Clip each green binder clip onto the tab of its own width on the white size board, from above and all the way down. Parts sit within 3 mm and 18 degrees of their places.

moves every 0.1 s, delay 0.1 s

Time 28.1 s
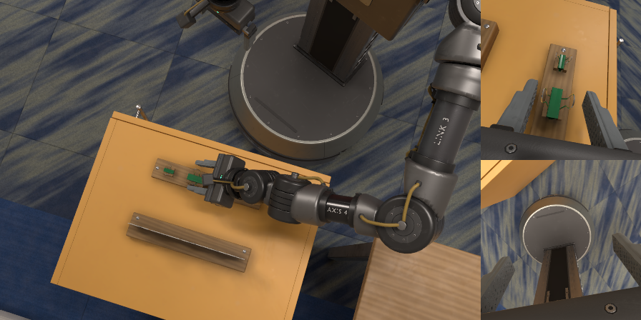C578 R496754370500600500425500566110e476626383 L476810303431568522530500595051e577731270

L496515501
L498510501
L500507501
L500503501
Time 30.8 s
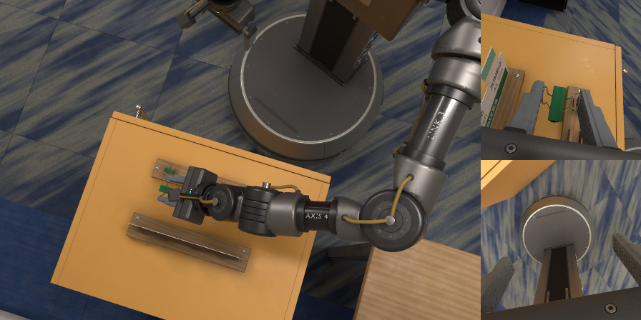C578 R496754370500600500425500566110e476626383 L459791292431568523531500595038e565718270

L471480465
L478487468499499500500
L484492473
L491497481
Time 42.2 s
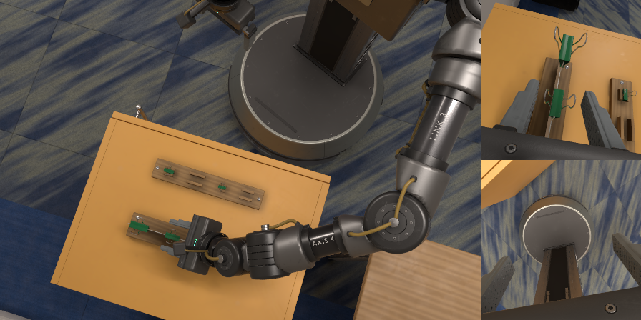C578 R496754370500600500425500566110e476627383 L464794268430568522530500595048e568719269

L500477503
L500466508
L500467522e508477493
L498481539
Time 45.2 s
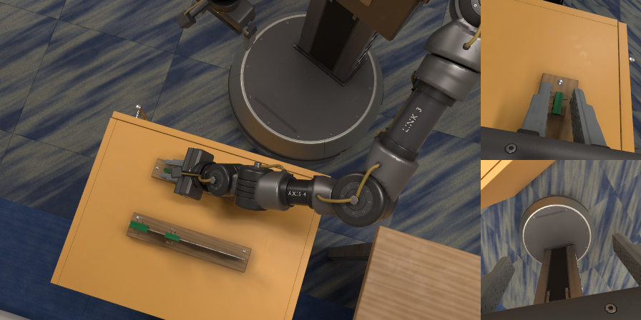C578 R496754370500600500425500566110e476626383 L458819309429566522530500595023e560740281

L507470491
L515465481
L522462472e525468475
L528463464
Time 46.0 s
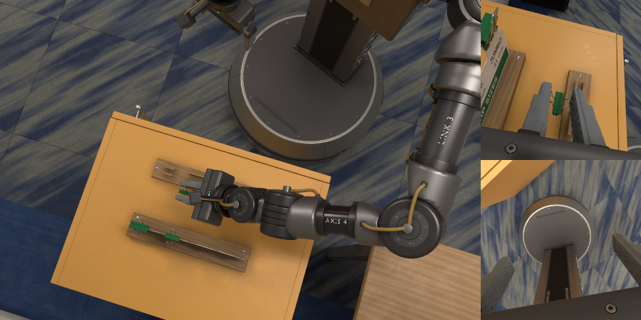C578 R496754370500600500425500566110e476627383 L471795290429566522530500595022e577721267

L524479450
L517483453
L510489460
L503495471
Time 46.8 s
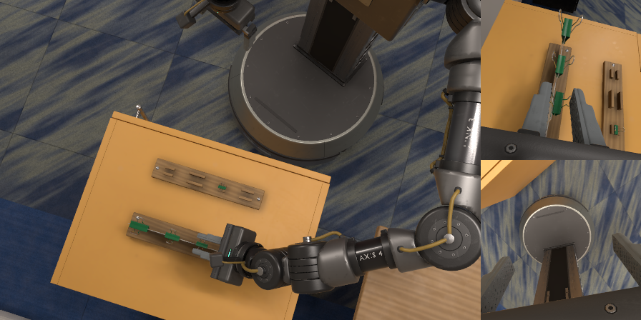C578 R496754370500600500425500566110e476627383 L480786262429566523530500595022e586713263

L501500500500500500490
hold
L500500499500500500491
hold
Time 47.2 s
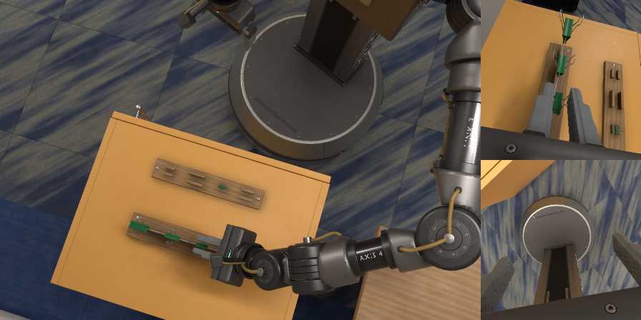C578 R496754370500600500425500566110e476627383 L480786262429566523530500595017e586713263

L500500500
hold
hold
L500500500500500500490
hold
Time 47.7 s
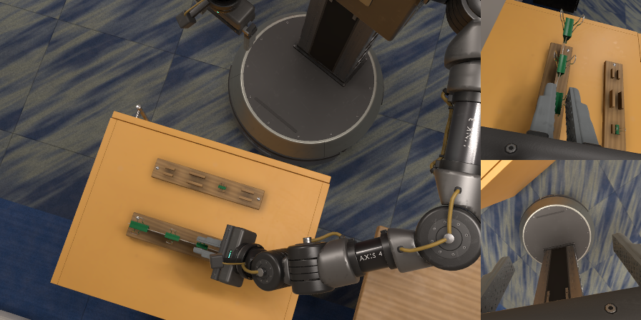C578 R496754370500600500425500566110e476627383 L480786262429566523530500595011e586713263

L500500500500500500496
hold
L500503500500500500496
L500506500
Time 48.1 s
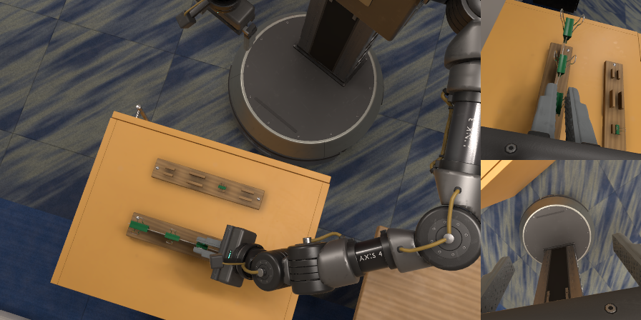C578 R496754370500600500425500566110e476627383 L480786262429566523530500595011e586713263

L500511501
L500513500
L500514500
L500512500
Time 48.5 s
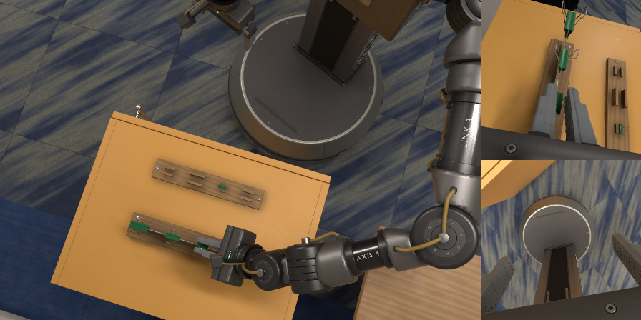C578 R496754370500600500425500566110e476627383 L480790262429566523530500595011e585715263

L500510501
L500508501
hold
L500501500
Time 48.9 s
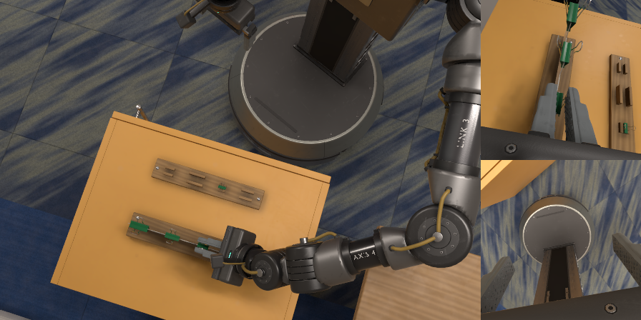C578 R496754370500600500425500566110e476627383 L480794262429566523530500595011e584718264

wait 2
L500501500500500499531
hold
L500502500
hold
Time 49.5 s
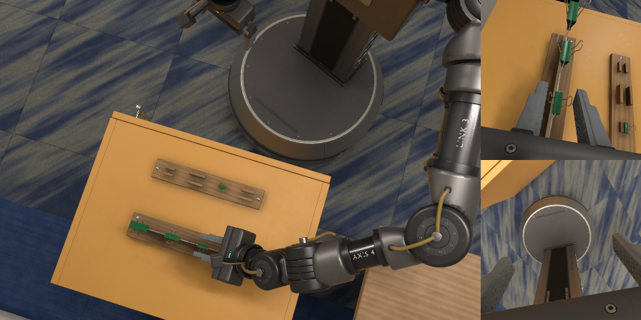C578 R496754370500600500425500566110e476627383 L480794262429567523530500595037e584718264

hold
hold
L500495500
L500489500
L501478502
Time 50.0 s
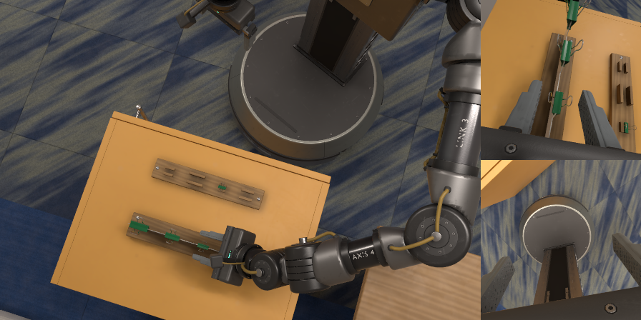C578 R496754370500600500425500566110e476627383 L480794262429567523530500595042e584718264

L502467507
L505466519500500501500e515478494
L510480536
L514501549
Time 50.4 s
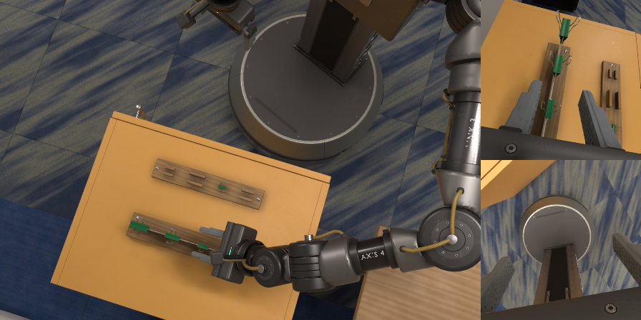C578 R496754370500600500425500566110e476626383 L481783265429567522530500595042e588711262

L515518552
L514529550501500501500
L513537546
L510543540
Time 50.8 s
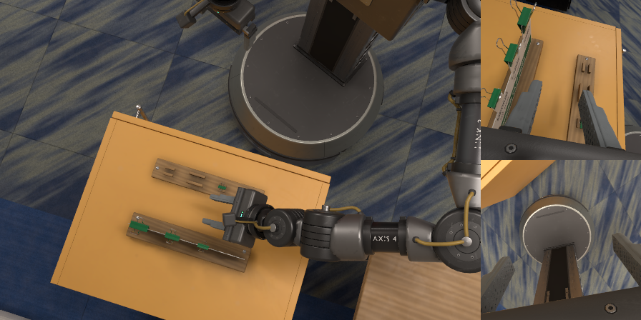C578 R496754370500600500425500566110e476627383 L487787283428566522530500595042e593715262

L507546533500500501500
L505547524
L503545515e494530511
L500540508e492525510
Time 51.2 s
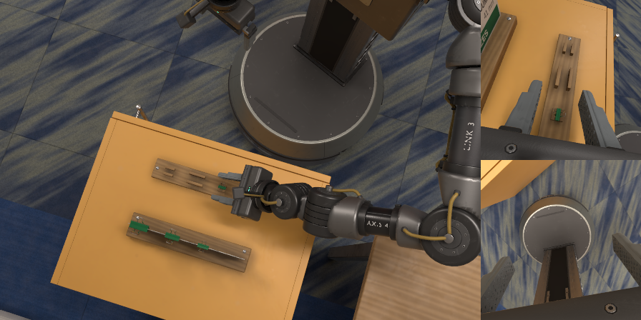C578 R496754370500600500425500566110e476626383 L490804296428565523530500595042e593728266

L499533503e492520509
L499524501e495515507
L500517501e497510505
L500510500e498506503
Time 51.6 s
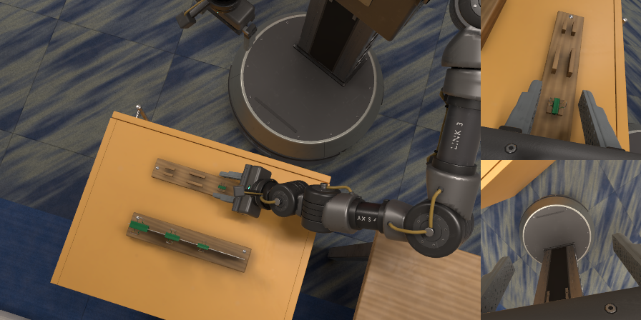C578 R496754370500600500425500566110e476626383 L490818298428565523530500595042e591736269

L500504500
hold
hold
L500500500500500500474
hold
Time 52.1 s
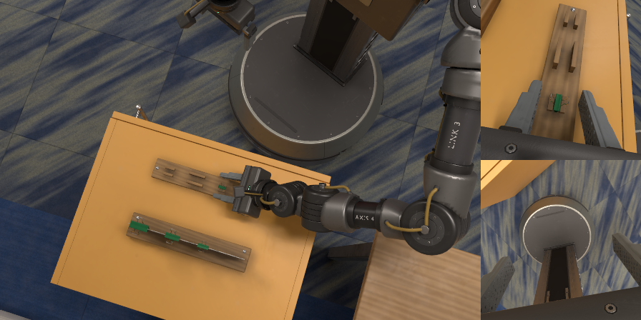C578 R496754370500600500425500566110e476626383 L490820298428565523530500595042e590738270

L500500500
hold
hold
hold
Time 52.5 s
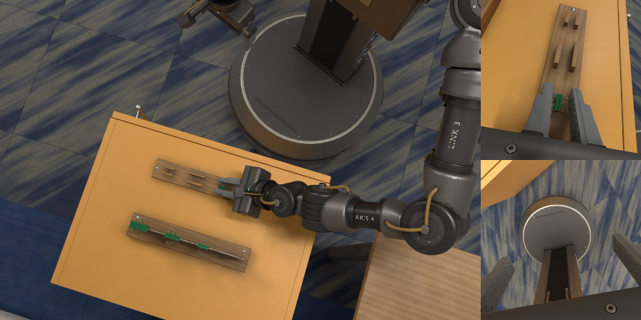C578 R496754370500600500425500566110e476627383 L490820298428565523530500595018e590738270

L500499501
L500495500
L500490500
L501481497
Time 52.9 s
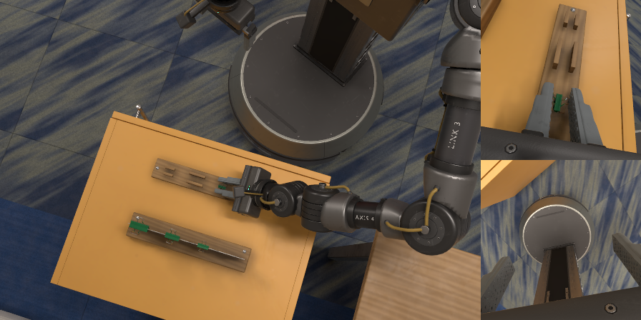C578 R496754370500600500425500566110e476627383 L490820299428565523530500595018e590738270

L503474494
L505466486
L508462479
L510460469
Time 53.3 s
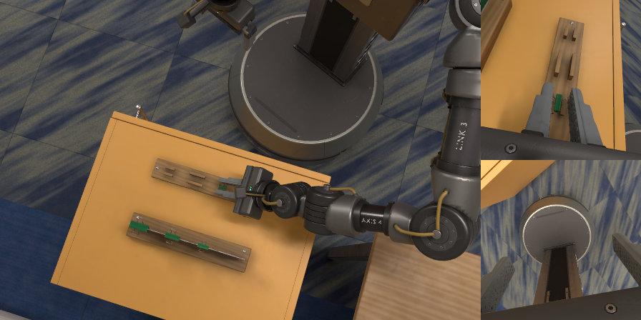C578 R496754370500600500425500566110e476627383 L491811296428565522530500596018e593732267

L511462462
L511465456
L510469454
L508474453e509476495
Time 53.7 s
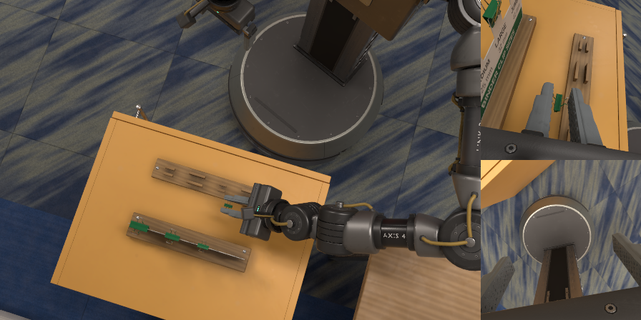C578 R496754370500600500425500566110e476627383 L495796283427565522530500595018e600720263

L505478454e503479496
L502485458
L499490465500500501500
L498496475
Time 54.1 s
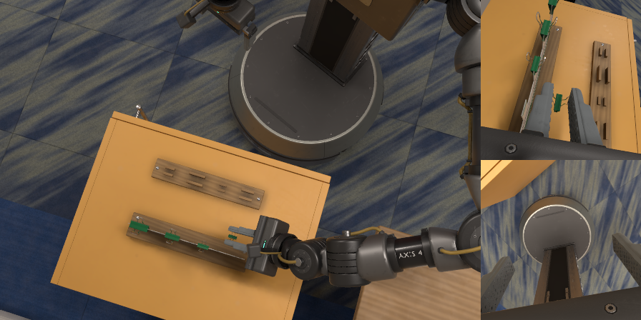C578 R496754370500600500425500566110e476627383 L497788265427565523530500595018e603712261

L498499484
L498500492
L499500497
hold
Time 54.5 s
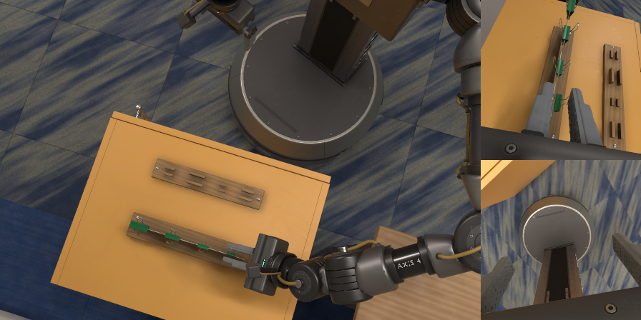C578 R496754370500600500425500566110e476626383 L496787258427564523530500595018e601712261

hold
L500500500500500500491
L500500500500500500491
L499500500500500500492
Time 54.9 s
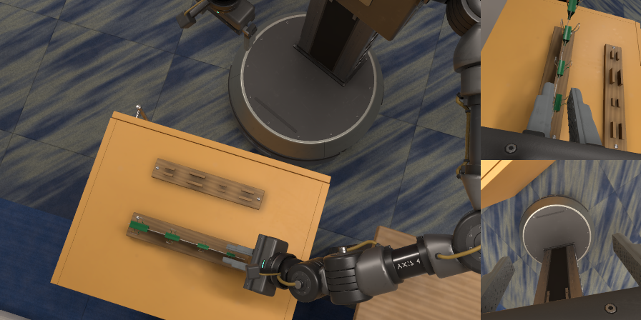C578 R496754370500600500425500566110e476626383 L496787257427564523530500595011e601712261

L499500500500500500494
hold
hold
L501502500
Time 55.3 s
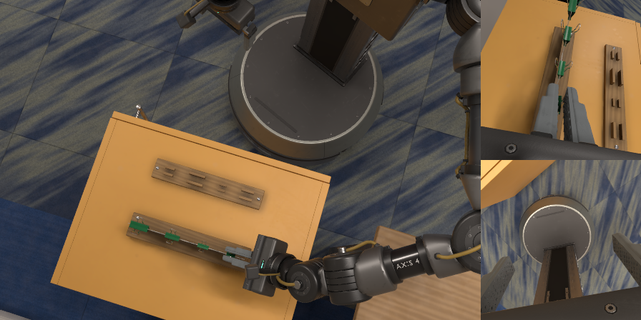C578 R496754370500600500425500566110e476626383 L496787257427564523530500595008e600712261

L501505500
L500508500
L500511500
L500512500
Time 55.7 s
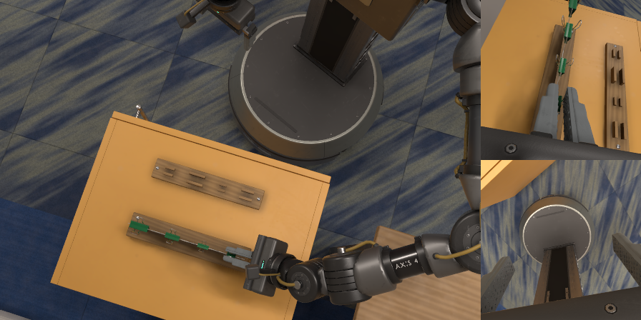C578 R496754370500600500425500566110e476626383 L496789257427564523530500595008e600713261

L500512501
L499509501
L500507500
L500504500
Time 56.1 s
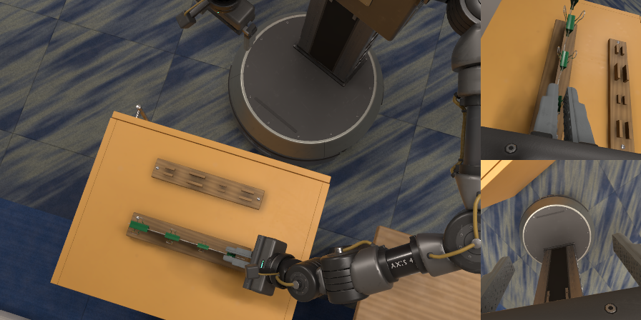C578 R496754370500600500425500566110e476626383 L496793257427564523530500595008e599716262

hold
L500501500
hold
hold
L500500500500500500538
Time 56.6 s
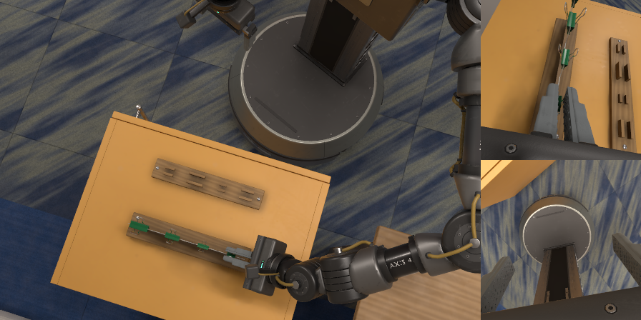C578 R496754370500600500425500566110e476626383 L496794257427564523530500595008e599717262

hold
hold
hold
hold
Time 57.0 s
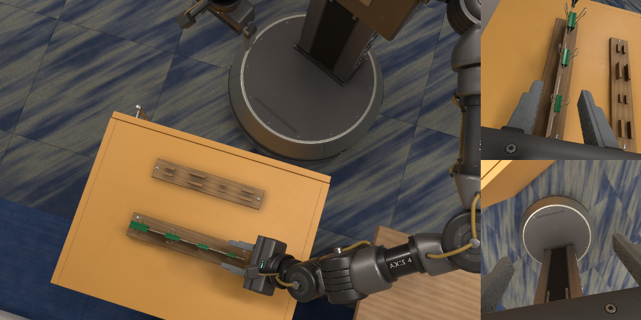C578 R496754370500600500425500566110e476626383 L496794257427564523530500595046e598717262

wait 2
L500495501
L501488501
L504476503
L507466507
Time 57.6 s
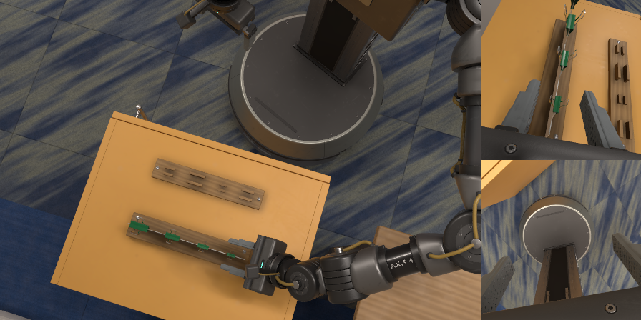C578 R496754370500600500425500566110e476626383 L496792257427564523530500595046e599716262

L514459513
L520459518
L523465520
L522474520
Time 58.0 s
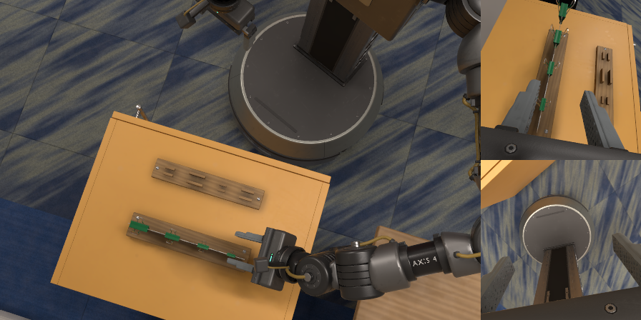C578 R496754370500600500425500566110e476627383 L501778261427564522530500596046e608708261

L517484516
L511491510
L505495505
hold
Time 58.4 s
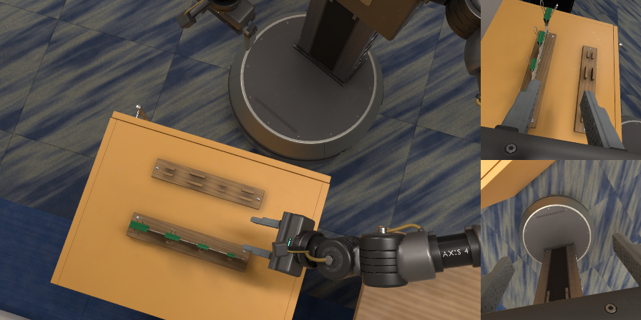C578 R496754370500600500425500566110e476627383 L508771268427564522530500595046e617704262

hold
hold
hold
hold
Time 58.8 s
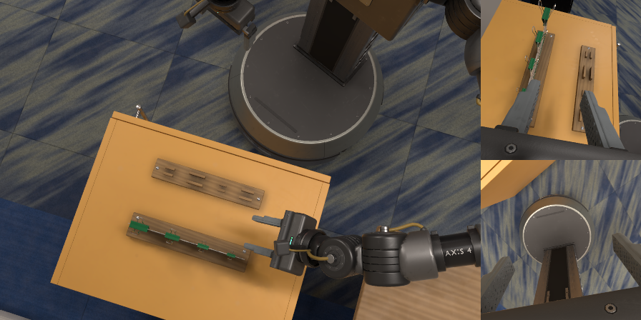C578 R496754370500600500425500566110e476626383 L508770268427564523530500595046e618703262

hold
hold
hold
hold
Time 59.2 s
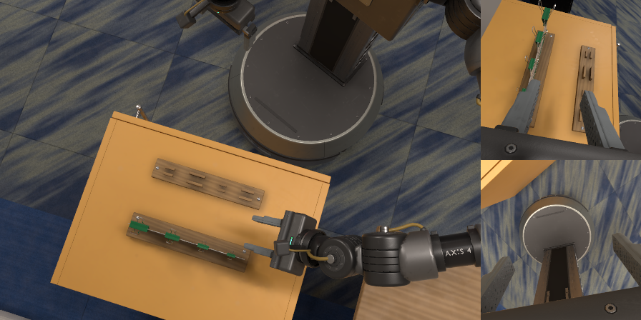C578 R496754370500600500425500566110e476626383 L508770268427564523530500595046e618703262

done
